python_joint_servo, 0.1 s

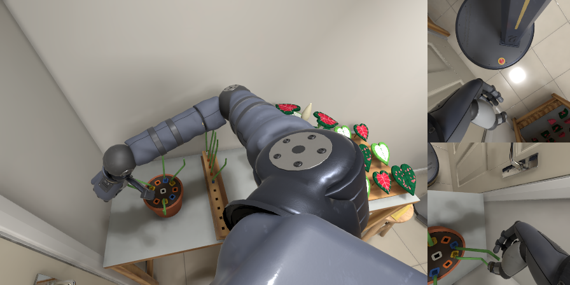R joints 60 46 -85 110 40 -62 -18, 524 -174 1053, 41 -46 -79, 25 89 -38, 10, tips 15 13 124, 20 42 115, 5 34 96, -9 33 67, -20 34 63. L joints -6 10 -96 13 36 -14 18, -96 308 594, -61 52 -59, -40 44 80, 21, tips 15 -29 124, 21 -64 125, 4 -65 125, -12 -65 122, -28 -67 109. Torso joints 927. Base. Head -56 49. Camera 94 -65 1636, 37 -55 -75, -83 -56 0
right.servo_j([1.046, 0.797, -1.475, 1.912, 0.705, -1.073, -0.310])
right.gripper.move(0.010)
right.move_thumb(0.015, 0.013, 0.124)
right.move_index(0.020, 0.042, 0.115)
right.move_middle(0.005, 0.034, 0.096)
right.move_ring(-0.009, 0.033, 0.067)
right.move_little(-0.020, 0.034, 0.063)
left.servo_j([-0.112, 0.168, -1.677, 0.222, 0.624, -0.237, 0.306])
left.gripper.move(0.021)
left.move_thumb(0.015, -0.029, 0.124)
left.move_index(0.021, -0.064, 0.125)
left.move_middle(0.004, -0.065, 0.125)
left.move_ring(-0.012, -0.065, 0.122)
left.move_little(-0.028, -0.067, 0.109)
torso.move(0.927)
base.move(0.000, 0.000, 0.000)
head.move(-0.978, 0.849)

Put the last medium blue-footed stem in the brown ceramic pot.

right.servo_j([1.099, 0.814, -1.443, 1.965, 0.772, -1.138, -0.322])
right.move_middle(0.005, 0.035, 0.096)
right.move_ring(-0.010, 0.033, 0.067)
right.move_little(-0.019, 0.034, 0.063)
left.servo_j([-0.112, 0.167, -1.677, 0.222, 0.623, -0.237, 0.307])
left.move_thumb(0.015, -0.029, 0.125)
left.move_middle(0.004, -0.065, 0.126)
